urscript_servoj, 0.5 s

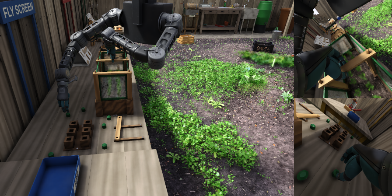R joints 57 35 -83 65 81 -32 -17, 637 -178 787, 1 0 -100, 74 67 0, 45, tips 15 17 124, 23 77 125, 6 76 125, -10 41 66. L joints 61 12 -75 112 93 -80 -45, 251 -112 1021, -1 -1 -100, 75 66 -2, 24, tips 15 -27 125, 24 -66 125, 6 -66 126, -10 -42 56. Torso joints 400. Base. Camera 1326 864 1481, -74 -47 -47, -54 84 2
servoj([0.9959, 0.6031, -1.4419, 1.1303, 1.4087, -0.5567, -0.3030]) # right
rq_move(137) # right
set_thumb([0.015, 0.017, 0.124]) # right
set_index([0.023, 0.077, 0.125]) # right
set_middle([0.006, 0.076, 0.125]) # right
set_ring([-0.010, 0.041, 0.066]) # right
servoj([1.0616, 0.2151, -1.3090, 1.9552, 1.6159, -1.3982, -0.7882]) # left
rq_move(190) # left
set_thumb([0.015, -0.027, 0.125]) # left
set_index([0.024, -0.066, 0.125]) # left
set_middle([0.006, -0.066, 0.126]) # left
set_ring([-0.010, -0.042, 0.056]) # left
set_torso([0.400])
set_base([0.000, 0.000, 0.0000])

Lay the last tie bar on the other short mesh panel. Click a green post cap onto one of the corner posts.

rq_move(135) # right
set_index([0.024, 0.077, 0.125]) # right
set_middle([0.006, 0.077, 0.125]) # right
servoj([1.1167, 0.2446, -1.2296, 1.9776, 1.6852, -1.4486, -0.7349]) # left
rq_move(135) # left
set_thumb([0.015, -0.017, 0.125]) # left
set_index([0.023, -0.077, 0.126]) # left
set_middle([0.006, -0.077, 0.126]) # left
set_ring([-0.010, -0.040, 0.064]) # left
set_base([0.000, 0.000, -0.0002])
